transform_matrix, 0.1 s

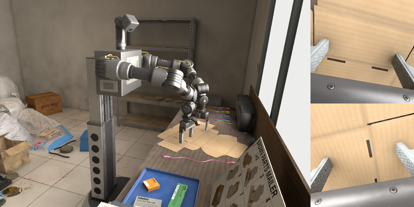R 520 -60 15, 0 0 -100, -39 -92 0, 110. L 585 170 15, 0 0 -100, 92 -39 0, 109. Base. Camera 637 -1297 611, -25 93 -29, 96 27 3
right matrix: 0.921 -0.390 0.000 0.520 -0.390 -0.921 0.000 -0.060 0.000 0.000 -1.000 0.015; gripper: 0.110
left matrix: 0.387 0.922 0.000 0.585 0.922 -0.387 0.001 0.170 0.001 0.000 -1.000 0.015; gripper: 0.109
base: 0.000 0.000 0.000

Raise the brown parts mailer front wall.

right matrix: 0.946 -0.323 0.001 0.529 -0.323 -0.946 0.009 -0.064 -0.001 -0.009 -1.000 0.010
left matrix: 0.322 0.947 -0.001 0.576 0.947 -0.322 -0.004 0.171 -0.004 0.000 -1.000 0.010; gripper: 0.110
